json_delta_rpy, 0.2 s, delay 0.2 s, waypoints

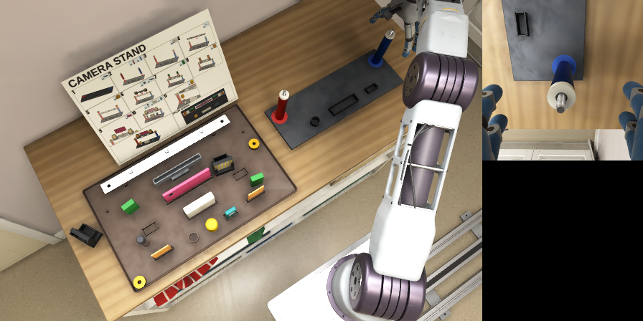R 805 -519 140, -3 0 -100, 100 1 -3, 126, tips 19 -73 147, 18 73 147, -18 73 147, -18 -73 147. Camera 418 272 1097, 29 -19 -94, -54 -84 0

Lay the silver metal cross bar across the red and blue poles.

{"arm": {"position": {"x": 1.6, "y": 58.3, "z": 30.0}, "rotation": {"roll": -0.1, "pitch": 0.3, "yaw": 0.0}, "grip": 0.79, "thumb": {"thumb_x": 0.0, "thumb_y": 15.0, "thumb_z": 0.1}, "index": {"index_x": 0.0, "index_y": -15.6, "index_z": 0.3}, "middle": {"middle_x": 0.0, "middle_y": -16.4, "middle_z": 0.3}, "ring": {"ring_x": 0.0, "ring_y": 16.4, "ring_z": 0.3}}}
